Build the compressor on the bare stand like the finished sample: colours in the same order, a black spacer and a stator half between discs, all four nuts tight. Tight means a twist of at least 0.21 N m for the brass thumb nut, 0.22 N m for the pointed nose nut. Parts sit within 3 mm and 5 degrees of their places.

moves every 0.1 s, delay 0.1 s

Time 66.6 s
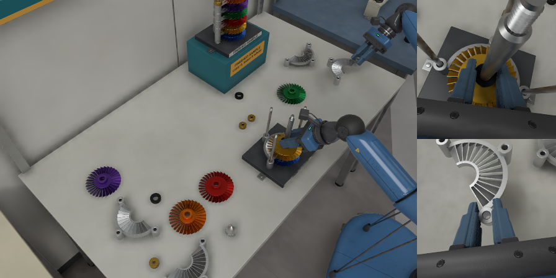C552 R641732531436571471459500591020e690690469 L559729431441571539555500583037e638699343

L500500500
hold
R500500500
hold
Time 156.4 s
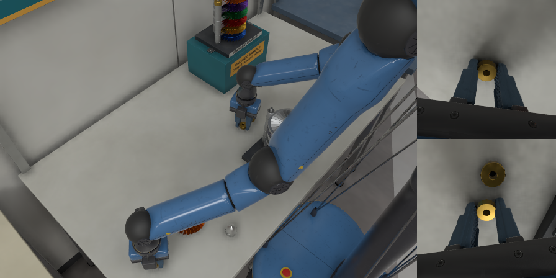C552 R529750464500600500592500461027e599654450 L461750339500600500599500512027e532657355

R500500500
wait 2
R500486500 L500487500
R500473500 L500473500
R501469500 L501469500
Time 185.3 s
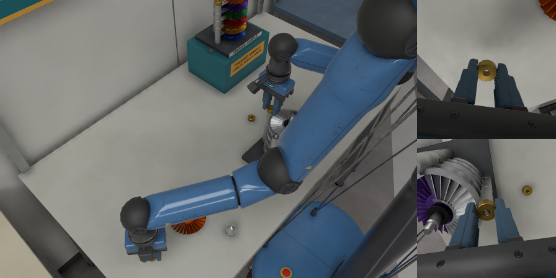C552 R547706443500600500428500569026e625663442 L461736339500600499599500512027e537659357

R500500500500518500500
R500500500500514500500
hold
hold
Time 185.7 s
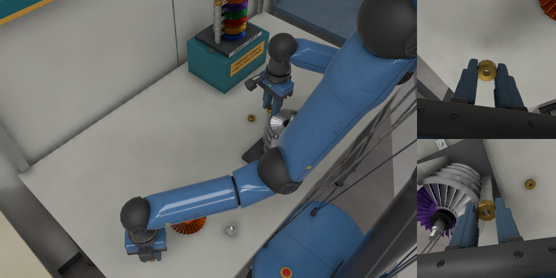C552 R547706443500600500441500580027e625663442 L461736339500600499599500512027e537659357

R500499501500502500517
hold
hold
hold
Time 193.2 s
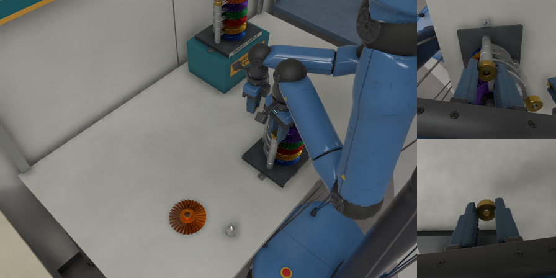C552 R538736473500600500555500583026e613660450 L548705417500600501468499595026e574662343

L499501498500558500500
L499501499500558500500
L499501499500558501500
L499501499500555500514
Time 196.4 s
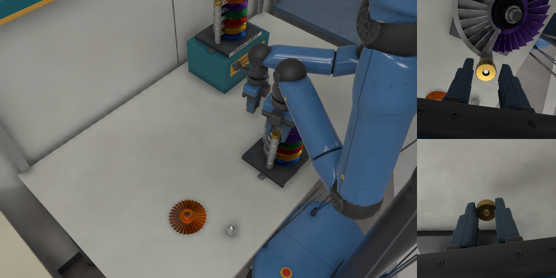C552 R538736473500600500555500583026e612660450 L548705417500600500592500461037e574662343

L501500500500521500500
L501500500500546500500
L501500500500556500500
L501500500500558500500
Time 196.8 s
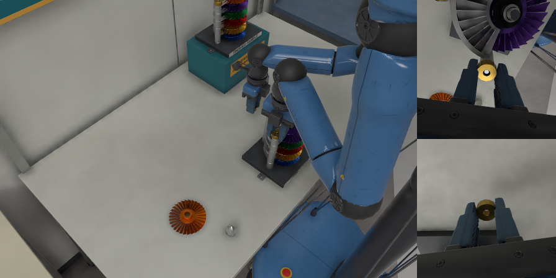C552 R538736473500600500555500583026e612660450 L548705417500600500568500427026e574662343

L501500499500558500500
L501500499500558500500
L501500499500558500500
L501500499500557500500
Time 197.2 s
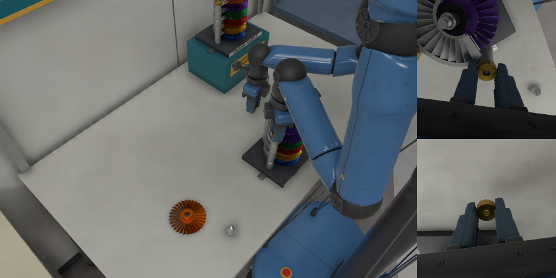C552 R538736473500600500555500583026e612660450 L548705417500600500485500401026e574662343

L501500499500557500500
L501500499500558500500
L501500499500558500500
L501500498500558500500
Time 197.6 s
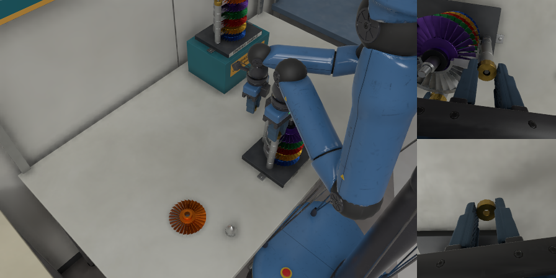C552 R538736473500600500555500583026e613660450 L548705417500600500414500449026e574662343

L501500498499558500500
L501500498499557500500
L501500498499557500500
L501500498499558500500
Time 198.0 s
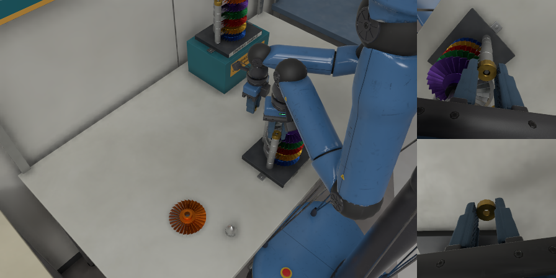C552 R538736473500600500555500583026e613660450 L548705417500600500406500535026e574662343

L500500498500558500500
L500500498500558500500
L500500498499558500500
L500500499500557500500
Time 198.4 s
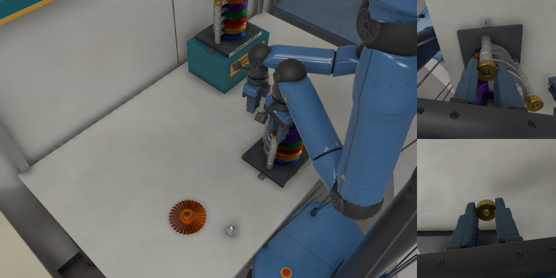C552 R538736473500600500555500583026e612660450 L548705417500600500469500595026e574662343

L500500499500557500500
L500500499500557501500
L500500499500558501500
L500500499500554500514
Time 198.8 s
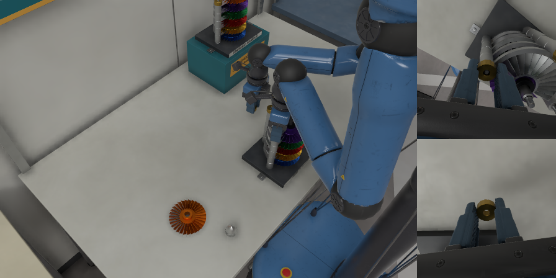C552 R538736473500600500555500583026e612660450 L548705417500600500554500584026e574662343

L500500499500534500511
L500500500500514500500
hold
hold
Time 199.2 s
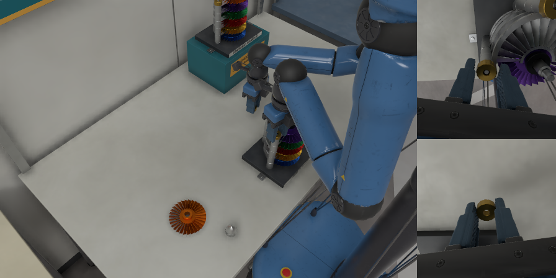C552 R538736473500600500555500583026e612660450 L548705417500600500584500554040e574662343

hold
hold
hold
L500499500500476500500
L500500499500451500500
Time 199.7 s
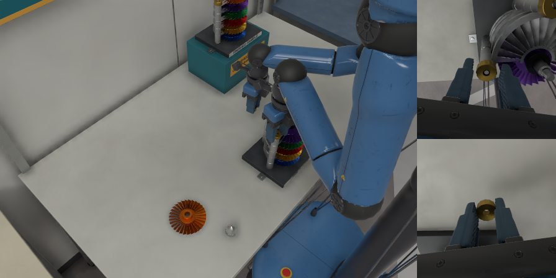C552 R538736473500600500555500583026e612660450 L548705417500600500575500566037e574662343

L500500499500443500500
L500500500500442500500
L500500500500442500500
L501500500500443500500
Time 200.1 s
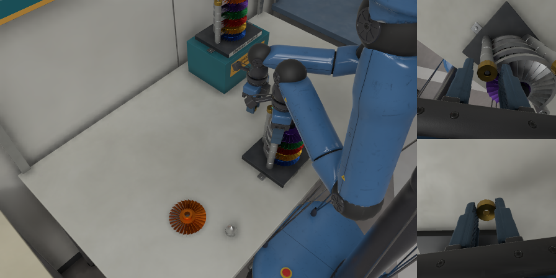C552 R538736472500600500555500583026e612660450 L548705417500600500496500600037e574662342

L501499500500443500500
L500499500500442500500
L500500500500442500500
L500500500500443500500
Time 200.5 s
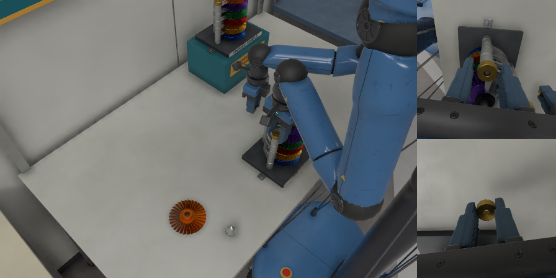C552 R538736473500600500555500583026e612660450 L548705417500600500420499560037e574662342

L500500500500443500500
L500500500500442499500
L500500500500442499500
L500499500500443500500
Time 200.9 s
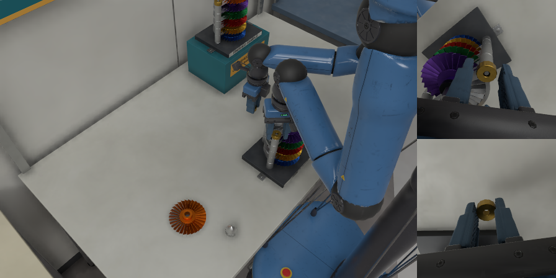C552 R538736473500600500555500583026e612660450 L548705417500600500403500475037e574662343

L500499500500443500500
L500500500500442500500
L500500500500442500500
L501500500500443500500
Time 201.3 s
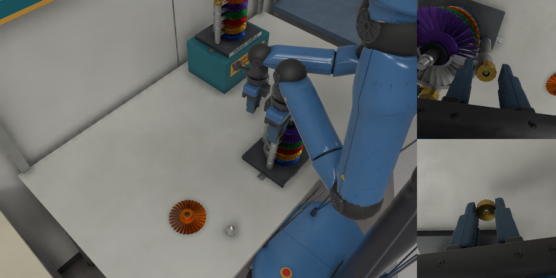C552 R538736472500600500555500583026e612660450 L548705417500600500459500409037e574662343

L501500500500443500500
L500500499500443500500
L500499500500443500500
L500499500500442500500
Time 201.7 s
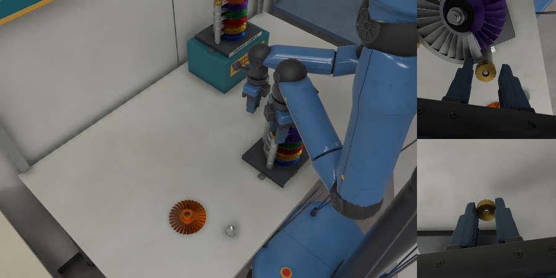C552 R538736473500600500555500583026e612660450 L548705417500600500544500410037e574662343

L500500500500442500500
L500500500500446500463
L500500500500466500500
L500500500500491500500
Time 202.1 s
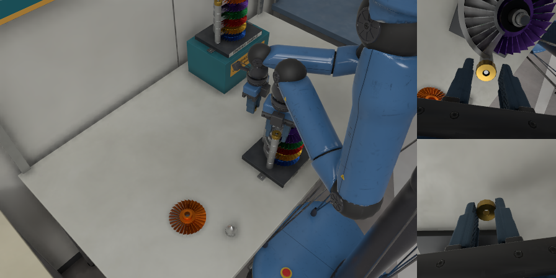C552 R538736473500600500555500583026e612660450 L548705417501600500593499464037e574662343

L500500500500521500500
L501500500500546500500
L501500500500556500500
L501500500501558500500
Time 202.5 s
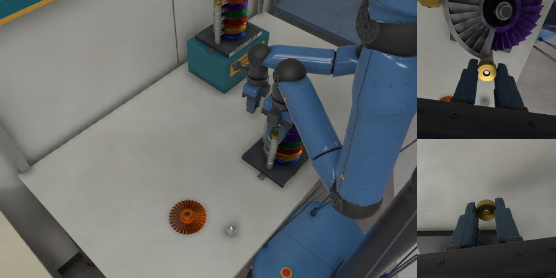C552 R538736472500600500555500583026e612660450 L548705417500600500559500420026e574662343

L501500499500558500500
L501500499500558500500
L501500499500557500500
L501500499500557500500
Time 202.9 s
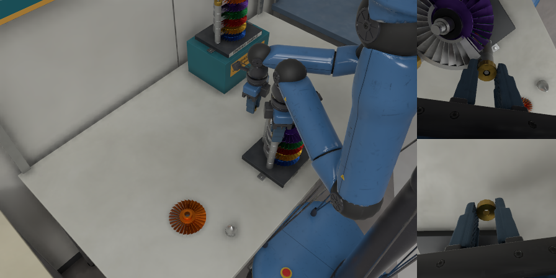C552 R538736473500600500555500583026e612660450 L548706417500600500475500403026e574662343

L501500499500558500500
L501500499500558500500
L501500499500557500500
L501500498500558500500
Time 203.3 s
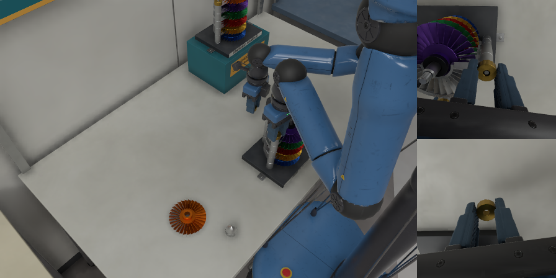C552 R538736473500600500555500583026e613660450 L548706417500600500409500459026e574662343

L501500498500558500500
L501500498499557500500
L501500498499558500500
L501500498500558500500
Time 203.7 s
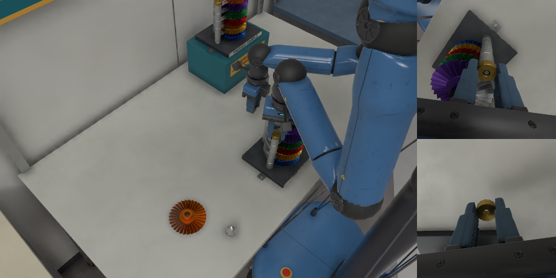C552 R538736473500600500555500583026e613660450 L548706417500600500411500545026e574662343

L500500498500557500500
L500500498500557501500
L500500499500557501500
L500500499500558500500
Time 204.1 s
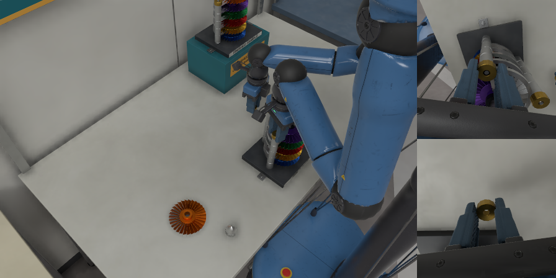C552 R538736473500600500555500583026e612660450 L548706417500600500479500598026e574662343

L500500499500558500500
L500500499500558500500
L500500499500557500500
L500500499500553500515
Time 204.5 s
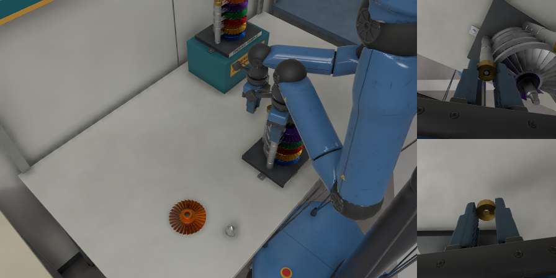C552 R538736473500600500555500583026e612660450 L548706417500600500563500578026e574662343

L500500499500535500511
L500500499500510500500
L500499500500479500500
L500499500500454500500
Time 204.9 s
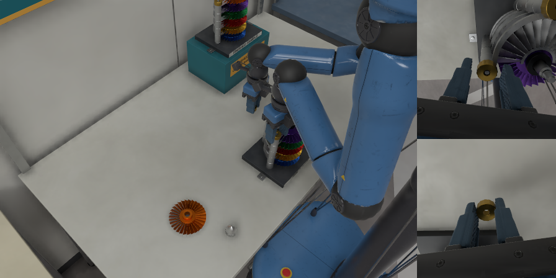C552 R538736472500600500555500583026e612660450 L548706417500600500574500567039e574662343

L500500500500444500500
L500500500500443500500
L501500500500443500500
L501500500500442500500
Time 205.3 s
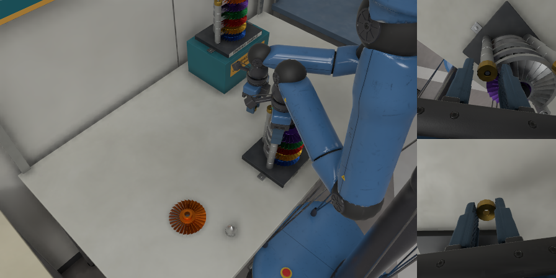C552 R538736473500600500555500583026e612660450 L548706417500600500497500600037e574662342

L500500500500442500500
L500499500500442500500
L500499500499442500500
L500500500499443500500
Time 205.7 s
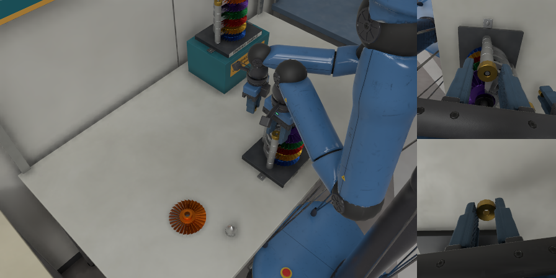C552 R538736472500600500555500583026e612660450 L548706417500600500420500559037e574662343

L500500500500443500500
L500500500500443500500
L500500500500443500500
L500500500500442500500
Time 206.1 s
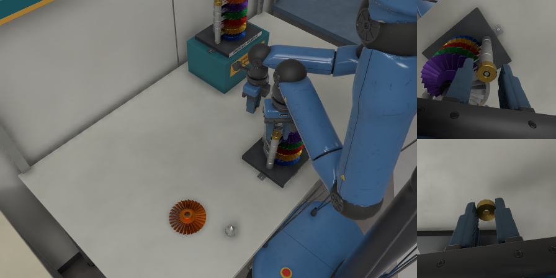C552 R538736473500600500555500583026e612660450 L548706417500600500403500476037e574662343

L500499500500442500500
L500499500500443500500
L500500500500443500500
L501500500500442500500
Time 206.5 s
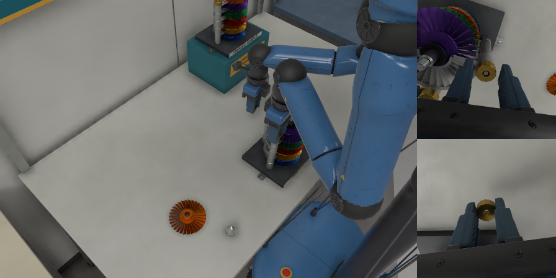C552 R538736473500600500555500583026e612660450 L548706417500600500458500409037e574662343

L501500500500442500500
L500500500500443500500
L500500500500443500500
L500499500500443500500
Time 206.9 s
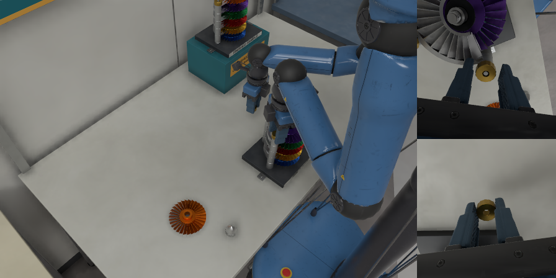C552 R538736472500600500555500583026e612660450 L548706417500600500545500410037e574662343

L500499500500442501500
L500500500500446501463
L500500500500466500500
L500500499500486500500
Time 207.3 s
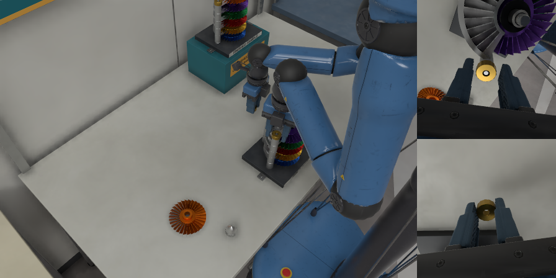C552 R538736473500600500555500583026e612660450 L548706417500600500593500464037e574662343

hold
hold
hold
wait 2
L501500500500525500500
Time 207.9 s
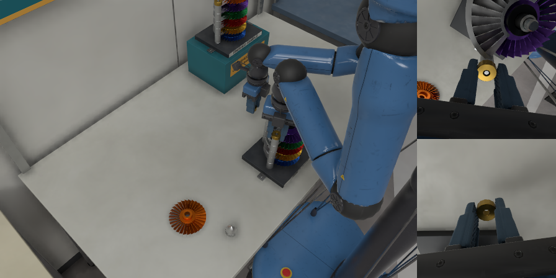C552 R538736473500600500555500583026e612660450 L548706417500600500594500467027e574662343

L501500500500549500500
L501500500500557500500
L501500499500558500500
L501500499500558499500
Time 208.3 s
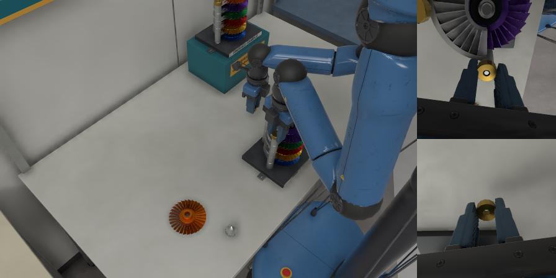C552 R538736473500600500555500583026e612660450 L548706417500600500540500408026e574662343

L501500499500558500500
L501500499500557500500
L501500499499557500500
L501500499499558500500
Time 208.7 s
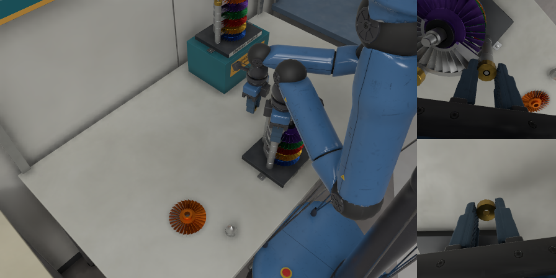C552 R538736473500600500555500583026e613660450 L548706417500600500454500411026e574662343

L501500499499558500500
L501500499499558500500
L501500499499557500500
L501500498500557500500
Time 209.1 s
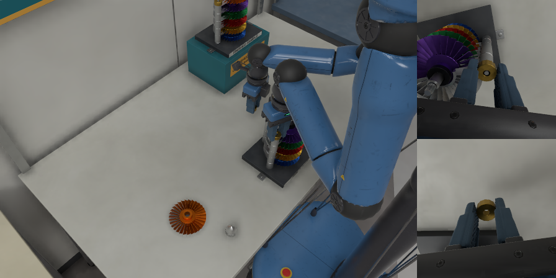C552 R538736473500600500555500583026e612660450 L548706417500600500402500480026e574662343

L501500498500558500500
L501500498499558500500
L501500499499557500500
L500500499499557500500
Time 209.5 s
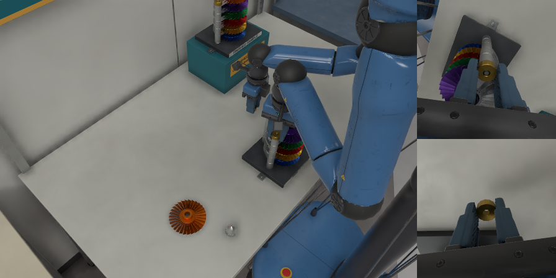C552 R538736473500600500555500583026e612660450 L548706417500600500423500564026e574662343

L500500499500558500500
L500500499500558500500
L500500499500557500500
L500500499500557500500
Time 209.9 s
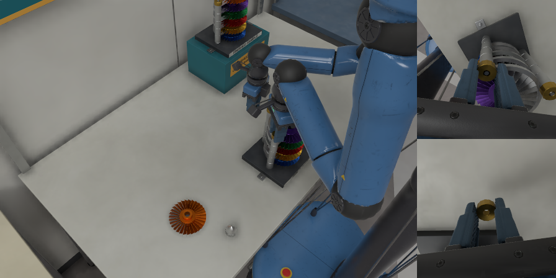C552 R538736473500600500555500583026e613660450 L548706417500600500501500600026e574662343

L500500499500558500500
L500500499500558500500
L500500499500554500514
L500500499500534500511
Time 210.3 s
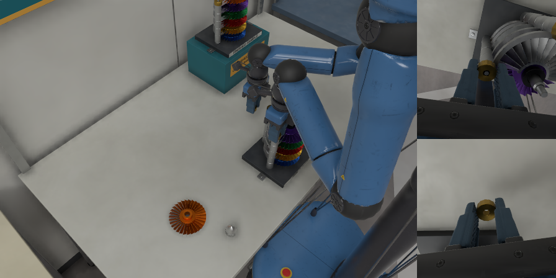C552 R538736473500600500555500583026e612660450 L548706417500600500577500564026e574662343

L500500499500509500500
L500500499500479500500
L500500500500454500500
L500499500500444500500
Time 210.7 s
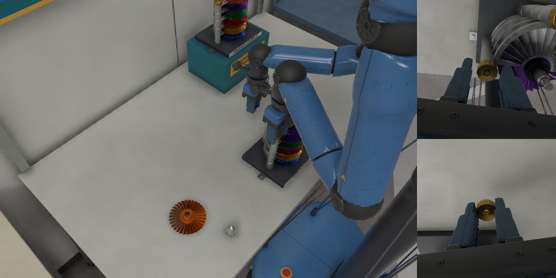C552 R538736472500600500555500583026e612660450 L548706417500600500559500581037e574662343

L500499500500443500500
L501500500500443500500
L501500500500442500500
L500500500500442500500
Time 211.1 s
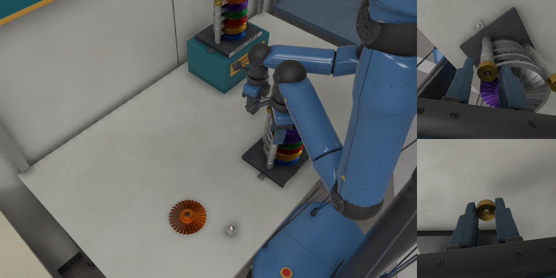C552 R538736473500600500555500583026e612660450 L548706417500600500474500597037e574662342

L500500500500443500500
L500500500500443500500
L500499500500442500500
L500499500500442500500
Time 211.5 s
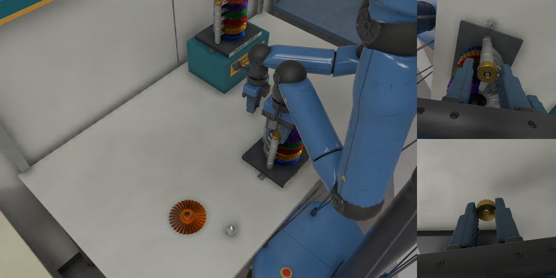C552 R538736472500600500555500583026e612660450 L548706417500600500409500541037e574662342

L500500500500443500500
L500500500500443500500
L500500500500442500500
L500500500500443500500
